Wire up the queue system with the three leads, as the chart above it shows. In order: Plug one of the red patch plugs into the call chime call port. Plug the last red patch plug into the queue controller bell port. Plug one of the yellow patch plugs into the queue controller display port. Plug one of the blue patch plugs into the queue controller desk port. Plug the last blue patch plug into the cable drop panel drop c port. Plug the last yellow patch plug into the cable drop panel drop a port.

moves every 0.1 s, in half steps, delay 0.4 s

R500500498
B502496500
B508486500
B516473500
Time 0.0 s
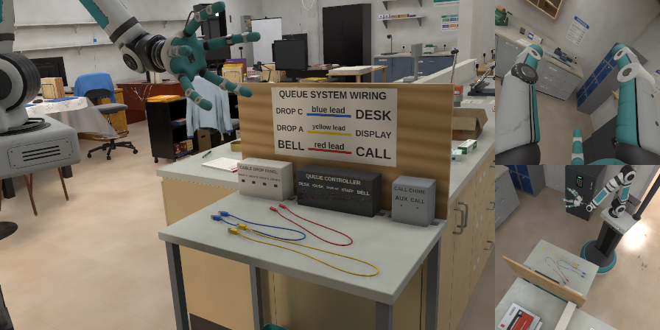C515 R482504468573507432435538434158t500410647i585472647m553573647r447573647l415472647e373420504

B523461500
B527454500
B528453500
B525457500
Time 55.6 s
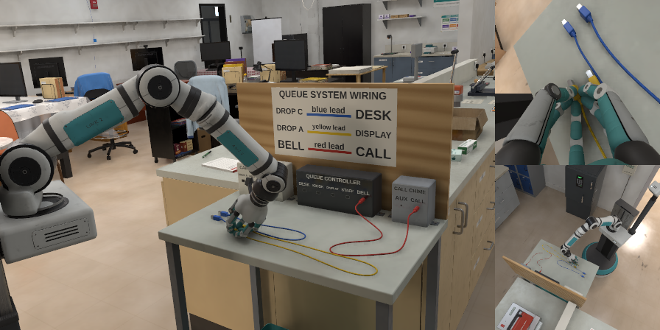C515 R476639587451577541559564451011t500486647i515495647m510508645r490508646l485495647e437520538

Rm494497497
hold
R494498501
R494488501
R496474500
R498460498t500505497i491503495m493494496r507494496l509503495
R498456498t500506497i490504494m492493495r508493495l510504494
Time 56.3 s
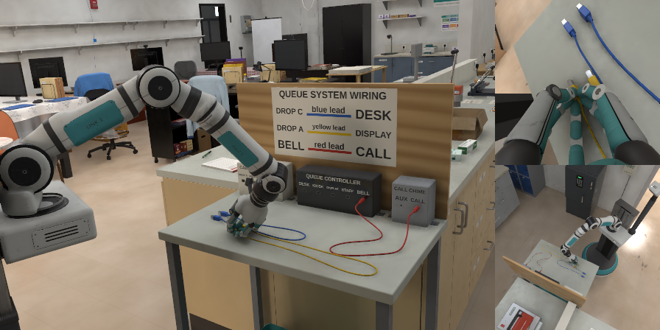C515 R475640587451577541559564451009t500487647i513495646m509508645r490508645l487495646e437520538

R498458498t500507496i489504493m491492494r509492494l511504493
R500468500
R500480500i489504493
hold
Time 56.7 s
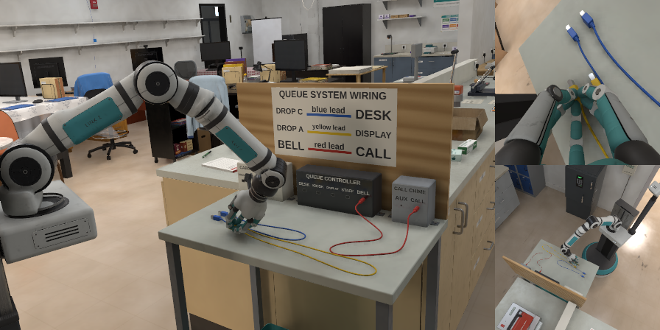C515 R475634587451577541559564451008t500489646i512496646m509508646r491508646l488496646e434515538

R498496498
hold
hold
R514484501501502494500
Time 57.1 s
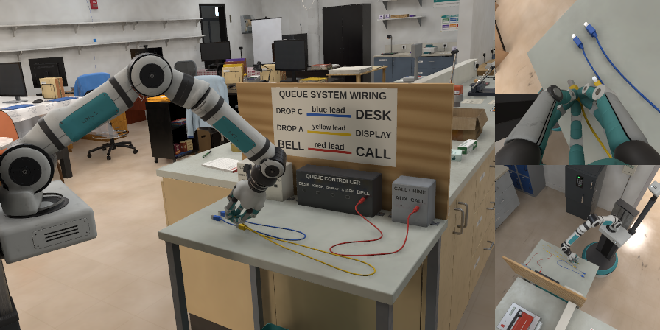C515 R475628587451577541559564451007t500490645i512496646m509508646r491508646l488496646e433513537

R531472505503504488500
R543472506500508480500
R547482508496514476500
R545490510493518472500
R541492510493520470500
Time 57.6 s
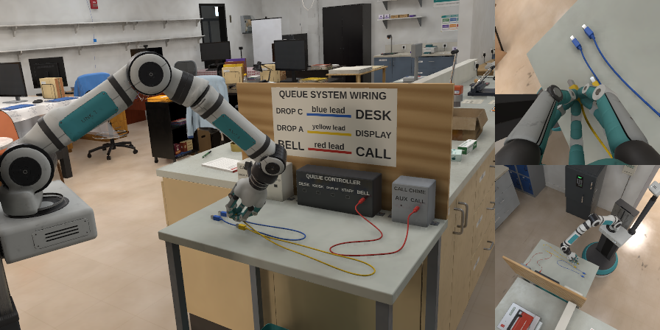C515 R478625588455578543561562451007t500490645i512496646m509508646r491508646l488496646e432511537

R537494509493522470500
R535496507493522470500
R533496507495522468500
R531496507495522468500
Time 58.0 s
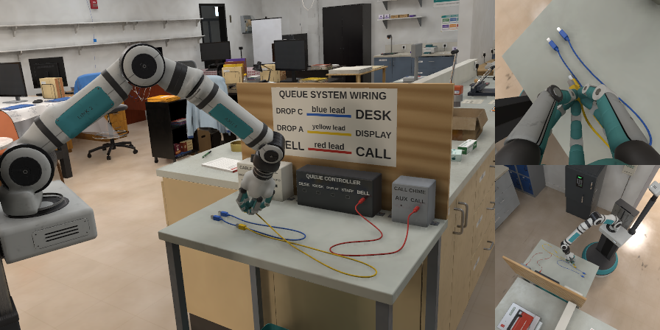C515 R488623590473586543565550442007t500490645i512496646m509508646r491508646l488496646e429507537

R529498507495522470500
R529498507495522470500
R527500508495522468500
R527500508495520468500
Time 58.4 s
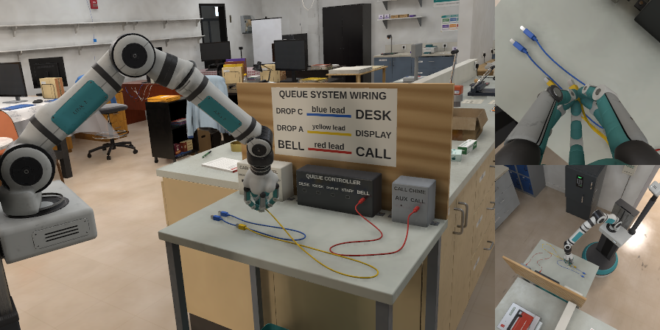C515 R497623592500591542563532430007t500490645i512496646m509508646r491508646l488496646e424501538

R527502508497520468500
R527502508499520470500
R521500506500516476500
R514500503498510482500
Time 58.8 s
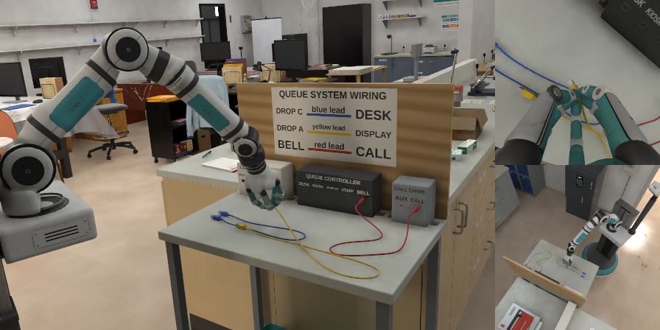C515 R504623594527589536556516419007t500490645i512496646m509508646r491508646l488496646e420497540

R510502501499508486500
R510500503501508486500
R512500503501508484500
R518502504502510476500
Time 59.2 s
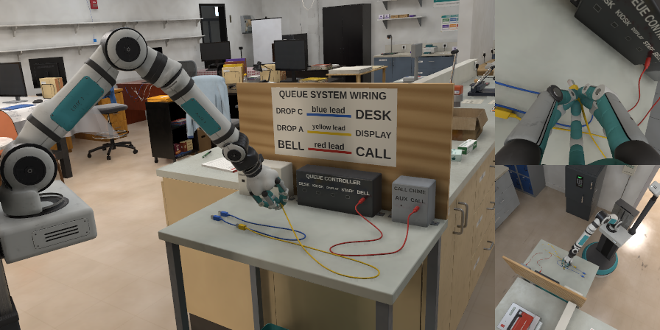C515 R510623595549582530547504412007t500490645i512496646m509508646r491508646l488496646e418497543

R527504508503514470500
R529504509503516468500
R529504509503516466500
R531504509505516465500
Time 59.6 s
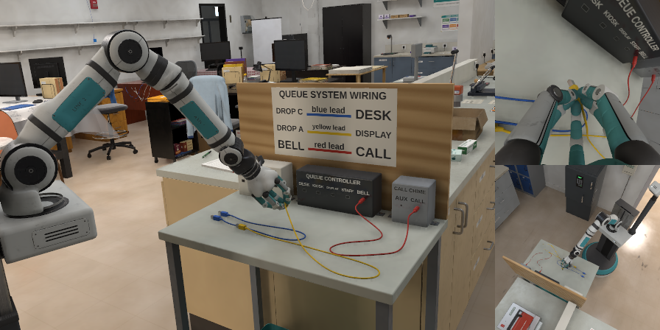C515 R514623596560576526542499409007t500490645i512496646m509508646r491508646l488496646e418499546

R531504511505516465500
R533506511505514465500
R535508511507512465500
R537508513509512465500
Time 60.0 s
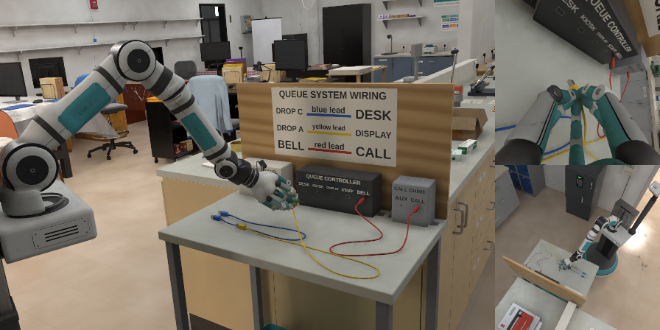C515 R521624598579558520530492405007t500490645i512496646m509508646r491508646l488496646e420505552

R539508514511512465500
R542508518511510467500
R542510520511508469500
R544512522512506473500
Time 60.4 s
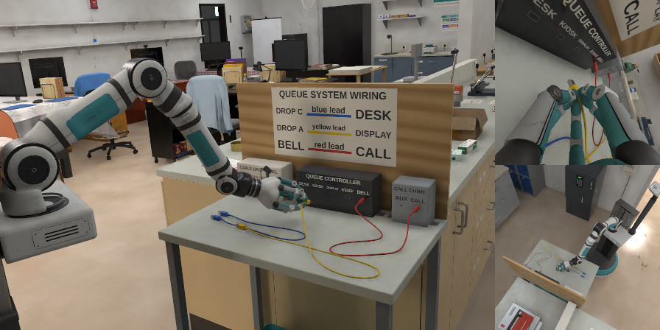C515 R531625602594532512516491402007t500490645i512496646m509508646r491508646l488496646e426520561

R542512524510502481500
R534510523507500487500
R522506516505500491500
R509502507
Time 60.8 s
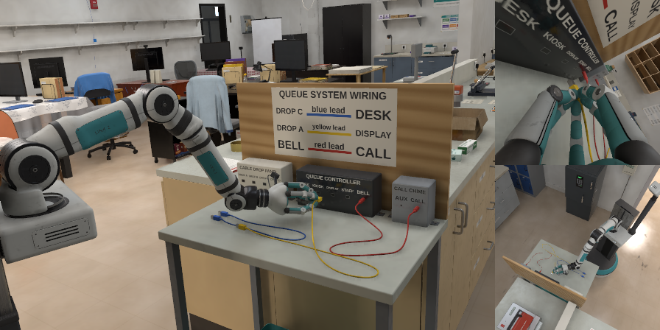C515 R540627607599509508508497400007t500490645i512496646m509508646r491508646l488496646e430539566

hold
R500498498
hold
R502498498
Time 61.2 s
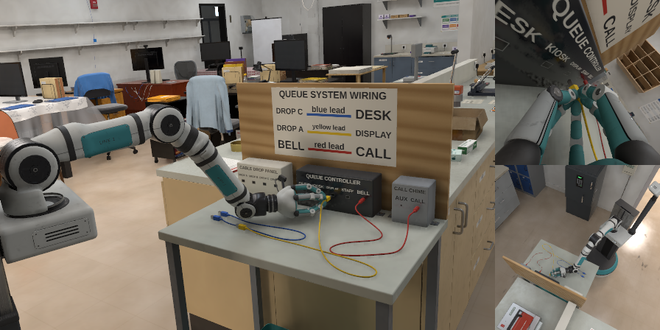C515 R546629611600502507507500400007t500490645i512496646m509508646r491508646l488496646e431548567

R504496504502502500500
R507496509504506502500
R507496511
R505496510
R505498506
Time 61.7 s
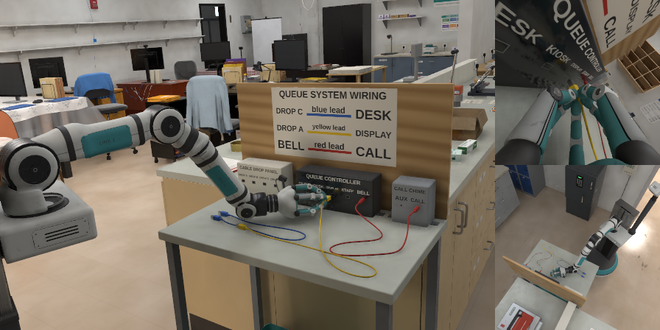C515 R546629611600502507507501400007t500490645i512496646m509508646r491508646l488496646e431550567

R505498506
R505498508
R503498510
R503496514l511504494
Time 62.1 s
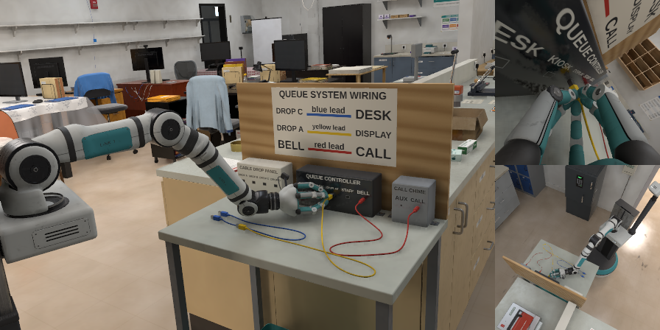C515 R548629614600503505505502400007t500490645i512496646m509508646r491508646l488496646e431552568

R503496516
R505496516t500502499i494502497m494495496r507496496l506501497
R506496520
R506496522
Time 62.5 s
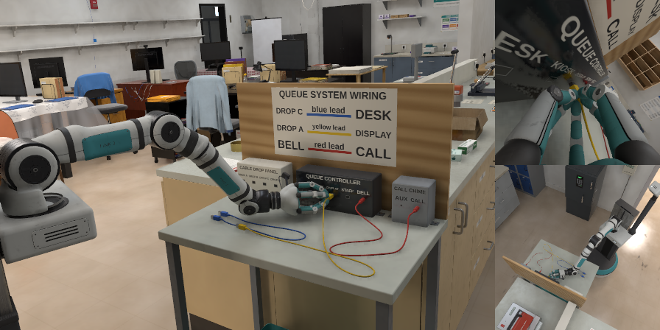C515 R549629615600503505504502400007t500491645i512496646m509509646r491508646l488497645e430553568

R508496519i494500497
R505496516
R505494510r506491495
R504496500
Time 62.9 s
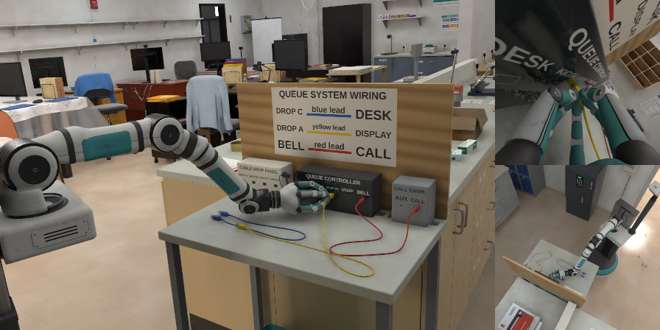C515 R549629618600503504504502400010t500492644i511499645m510513647r491512647l489498645e430556569

R503496490
R501496488t500499501i498499500m495493497r504494497l502499500
R499496488r504495497l502499499
Ri498500499m495496497
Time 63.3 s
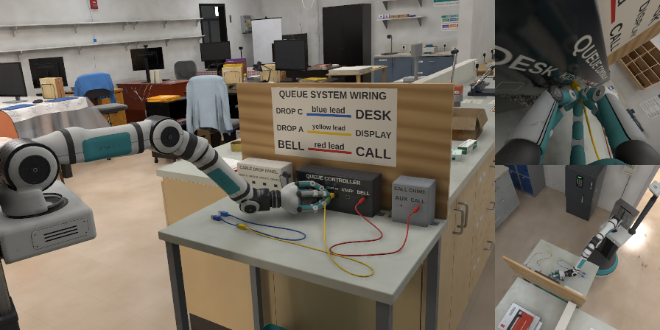C515 R549629618600503504503502400012t500492644i511499645m510514648r491514648l489498645e430557570

Rt500498501i500499501m497499499r502500500l500499501
Rm496500500
Rr503501501
Ri499500500
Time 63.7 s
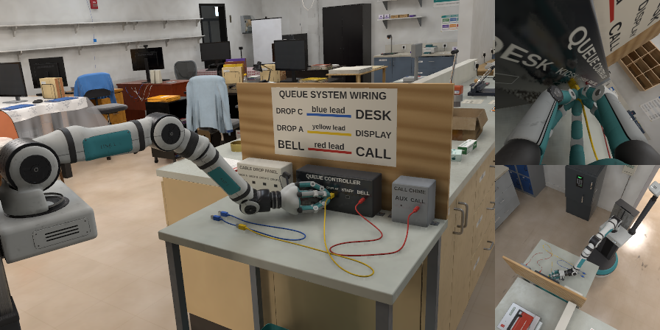C515 R549629617600503505505502400008t500490646i511497646m510510647r491509646l489497646e430554569

Rt500497500i502500500m497502499r502503500l499499500
R500498496t500494500i505499499m499506498r500507499l495498499
Rt500491500i508498500m502510499r497511499l492497500
Rt500489500i510497500m505514499r494515499l489497500
Rt500490500i510497500m507515499r493516499l490497500
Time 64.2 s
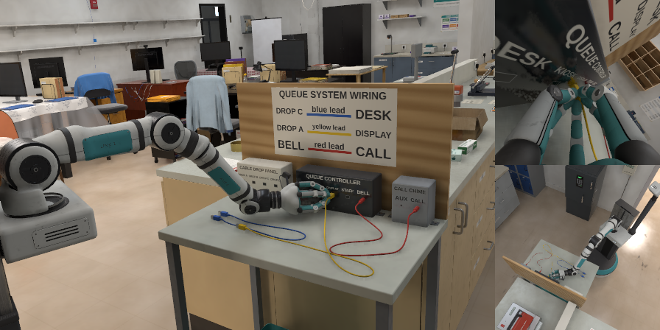C515 R549629616600503505505502400009t500488646i512496647m509509647r491509647l488496647e430554569

Rt500493500m506509500r493514499l493498500
Rm504502501r496505500
Rm501498501r499497501l496499500
R498500498t500498501m500497501l496499501
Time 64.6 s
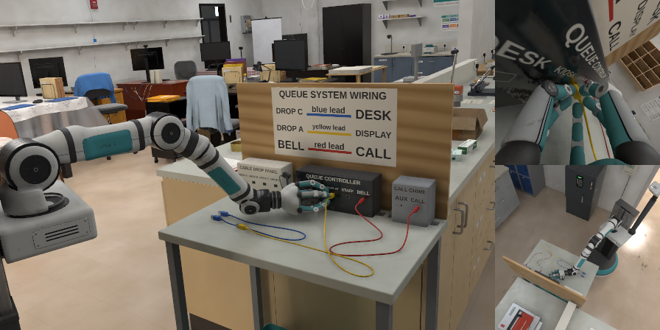C515 R549629616600503505505502400029t500478646i520494647m512519646r488519646l480493647e430554569

R496500498r501495501
R492500497t500497501l495499501
R484498495
R475498494t500499500l495500501
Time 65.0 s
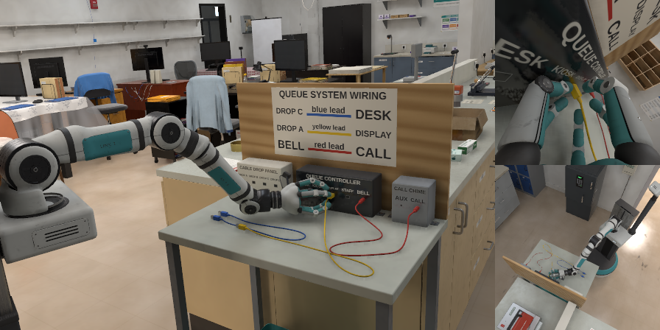C515 R549629616600503505505502400042t500474646i525492646m517524646r483527645l477492646e430554568

R467496491t500501500
R459490488
R453484486
R451476488498500500500l501500500
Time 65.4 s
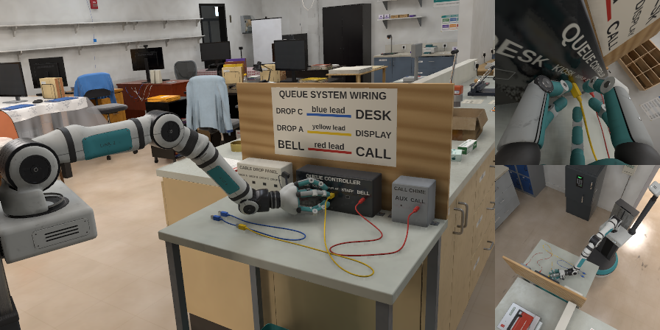C515 R548628616600503505505502400040t500472647i526492646m516523647r484522646l475491646e430552569

R447470493497496508500l502500500
R446468499493492517500
R450472501492490525500l502500500
R452480502491488529500
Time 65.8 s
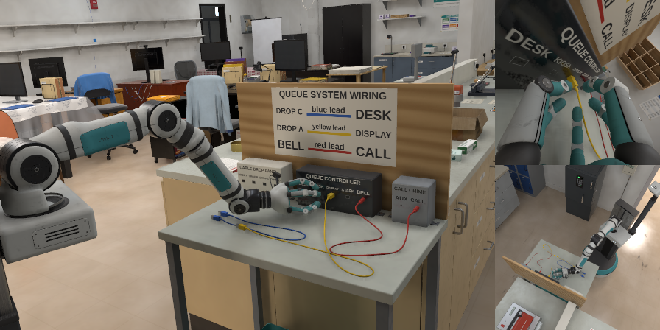C515 R539627614600503505505502400039t500473647i526492646m516522647r484522646l471491647e428545570

R456484504493486533500
R460486506495486535500
R464486503495486535500
R464488503495484533500
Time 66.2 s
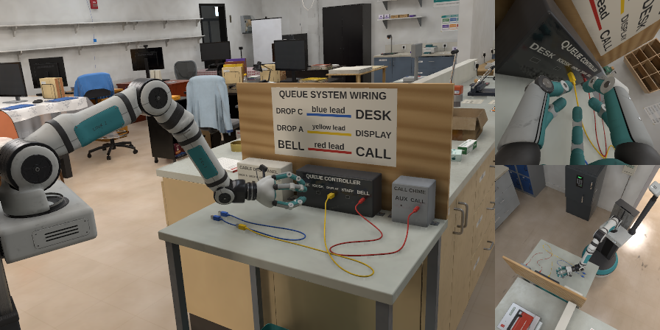C515 R528622614598515510511498401039t500473647i526492646m516522647r484522646l473491647e423528569

R466490503497484532500
R468490503497484534500
R470490503499482534500
R470492503499482532500
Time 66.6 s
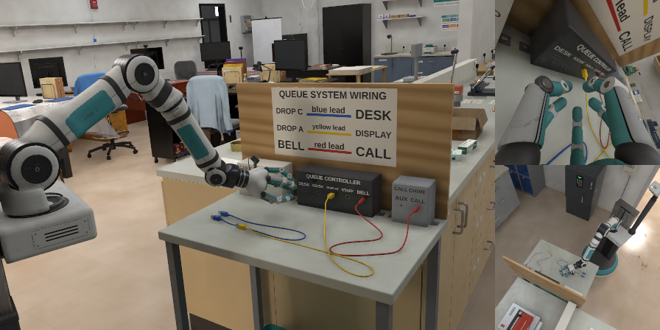C515 R517619615589542520523498403039t500473647i526492646m516522647r484522646l474492647e416509562

R470494503499482532500
R472494505501484530500
R478494504500486524500
R484496499500490518500
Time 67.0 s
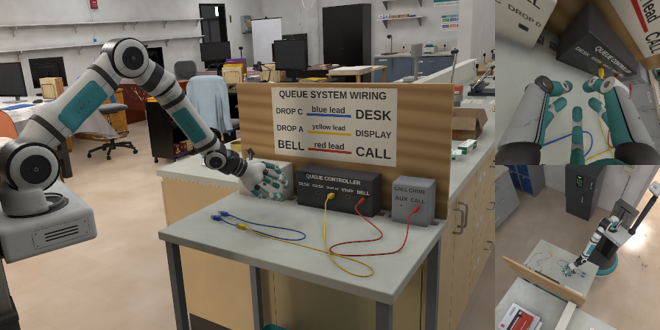C515 R511618617575560529534502406039t500473647i526492646m516522647r484522646l474491647e414502558

R488498495499492516500
R486498499501490516500
R480496504502484522500
R474494506503480528500
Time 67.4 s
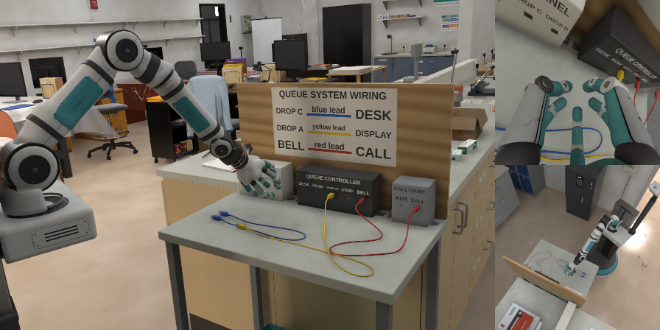C515 R504618619557574536544510411039t500473647i526492646m516522647r484522646l474491647e413498553

R472496505503478530500
R472498503501478530500
R472500503501478530500
R472500505503478530500
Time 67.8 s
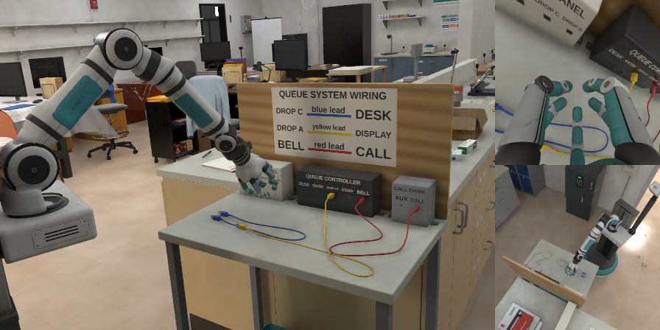C515 R500618619543581540549516415039t500473647i526492646m516522647r484522646l474491647e413497551

R470500505503476528500
R470500505503476528500
R470500505503476528500
R468502507503476528500
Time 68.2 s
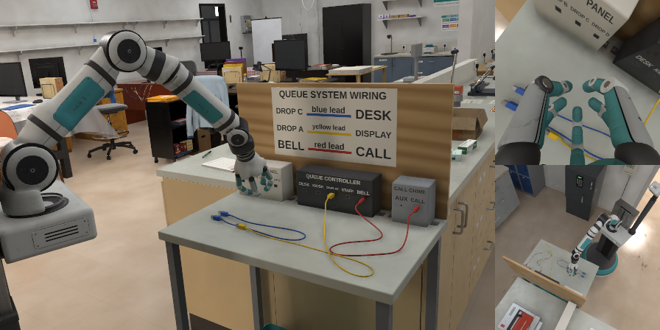C515 R493618621513588546558531425039t500473647i526492646m516522647r484522646l474491647e417500549

R465506507503474528500
R463508507504474526500
R459510510502476526500
R457512510502476524500
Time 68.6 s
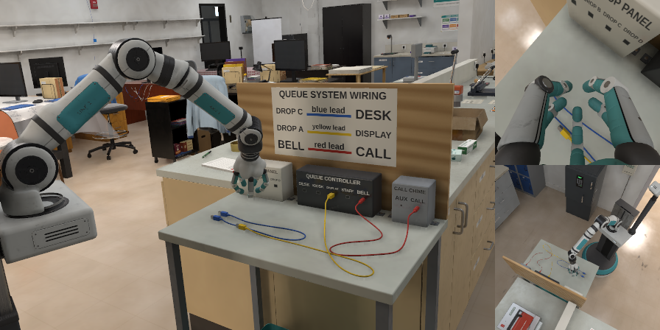C515 R486618623490587548563543435039t500473647i526492646m516522647r484522646l474491647e421504550

R455520510500480520500
R457526510499486516500
R470530507499492510500
R484528503498496504500
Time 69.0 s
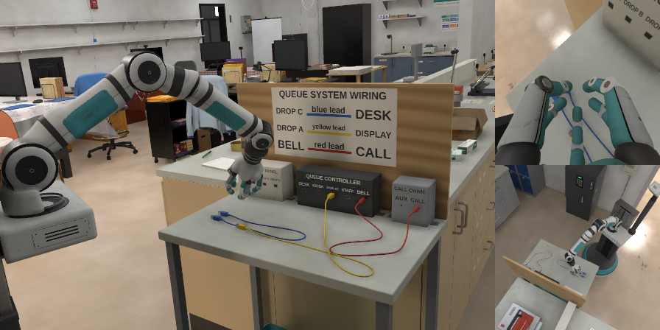C515 R477620625464582545564557448039t500473647i526492646m516522647r484522646l474491647e426513553

R492516501498498502500
hold
hold
hold
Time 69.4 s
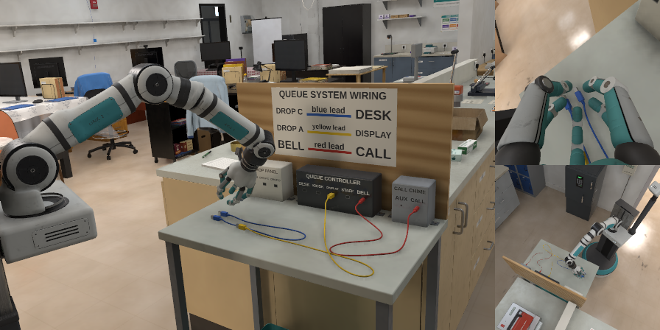C515 R469626627449577539562564455039t500473647i526492646m516522647r484522646l474491647e429521557

R500498496
R497506494
R491520489
R487530487
R491534489
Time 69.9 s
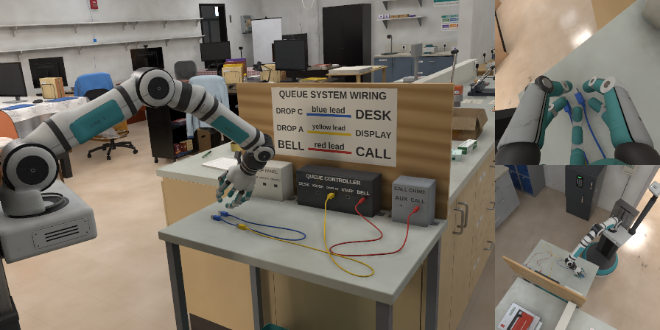C515 R468628627448577538562564455039t500473647i526492646m516522647r484522646l474491647e429523558

R495530492
R498524496
R498516498t500504500i497501500m498497500r502498500l504501500
R498512496t500507499i494502500m496495500r504495500l508503499
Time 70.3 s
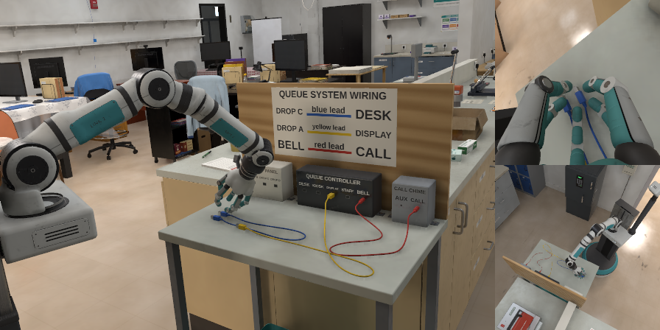C515 R466632626448577538562564455039t500473647i526492646m516522647r484522646l474491647e429523558

R498512498t500510500i491503500m495494501r506494501l511504499
R498510498t500511500i489503500m494494501r506494501l512504499
R496508498t500505500i490503500m494495502r506495502l505502500
R496508498t500505500i495501500m500503501r500504501l505501500
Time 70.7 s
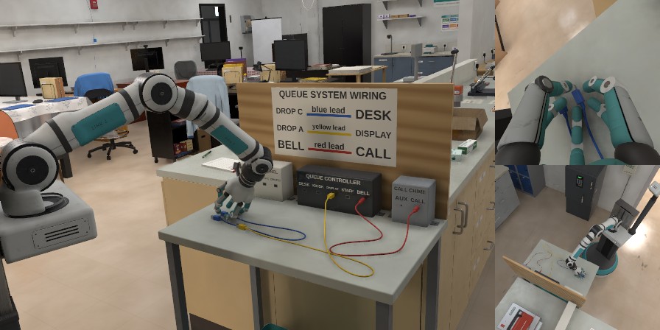C515 R466638625448577538562564455035t500474647i525492646m515520646r484520646l474492647e430526558

Rt500501499i498500499m498502500r501502500l502500499
Rt500506498i494502496m495499498r505499498l507503497
Rt500508496i490504493m493494496r508495496l511504493
R496504498t500509496i488504493m492493495r508493495l513505493
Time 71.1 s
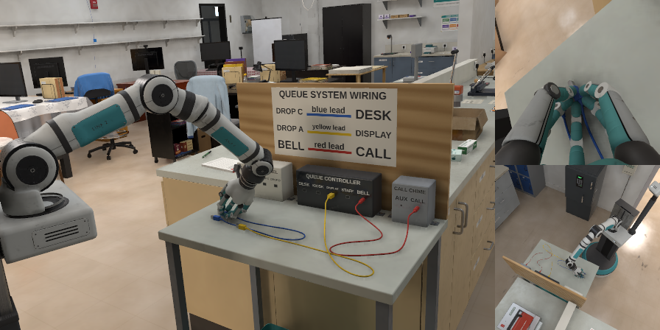C515 R466639625449577538562564455013t500485647i515495647m510510646r490510646l486495647e431527558

Rr508494495
Rt500504498i494503497m495498498r505498498l507503496
R496500498
R496492498
R496480498t500505497i492503496m494496497r506496497l509503495
R498464498t500505497i491503495m493495495r507495496l510503494
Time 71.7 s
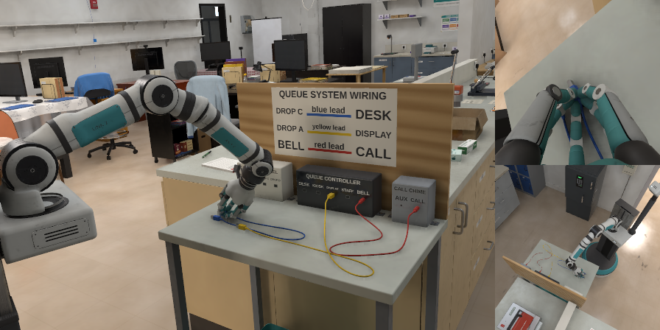C515 R466640625448577538562564455009t500488646i512495646m509508645r490508645l488495646e431528558

R500456496t500506497i490503494m492493495r507494495l511504494
R498456496t500506497i489504494m492493494r508493495l512504493
R500464498
R500474498
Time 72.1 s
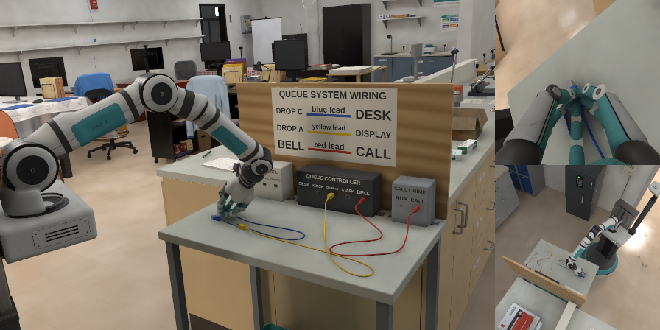C515 R465636625448577538562564455008t500489645i512496646m510509646r491509645l488496646e430525558

R500486498r508493494
hold
hold
R512482495502504496500
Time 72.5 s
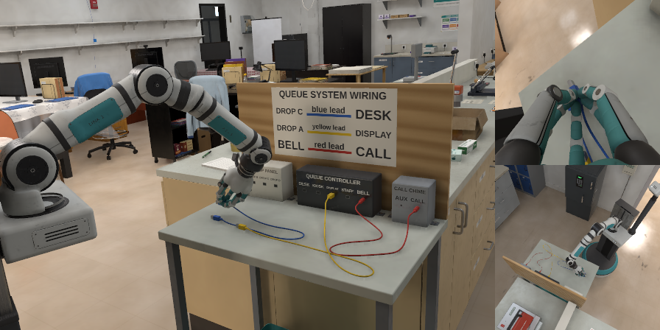C515 R465628625448577538562564455008t500490645i512496646m509509645r491509645l488496646e428520557

R527470491503508492500
R535472489503514486500
R537484489500520480500
R535488491498524476500
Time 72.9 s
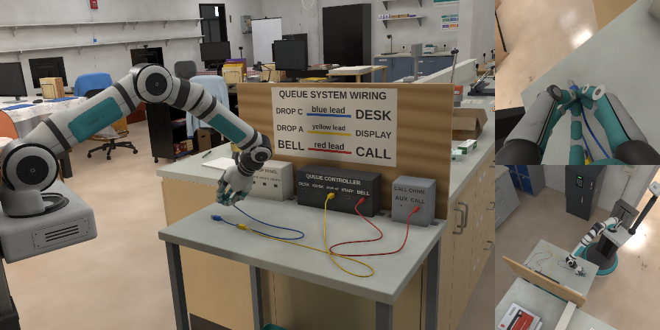C515 R467627625450577539562564454007t500490645i512496646m509509645r491509645l488496646e428519556

R533492491498526474500
R530494493497526472500
R528496493495524472500
R526496494495524472500
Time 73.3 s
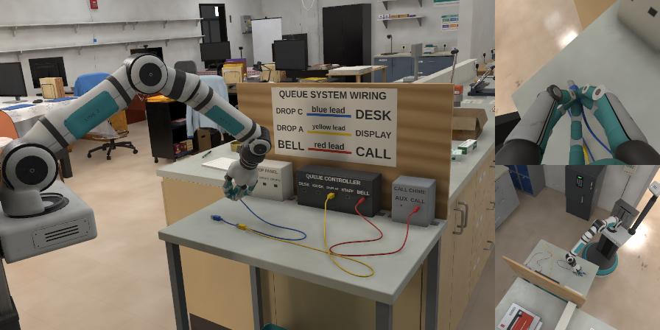C515 R474623624464582544563557447007t500490645i512496646m509509645r491509645l488496646e426513553

R524498494497524470500
R522498494497524470500
R522498496497524470500
R524498496497522470500
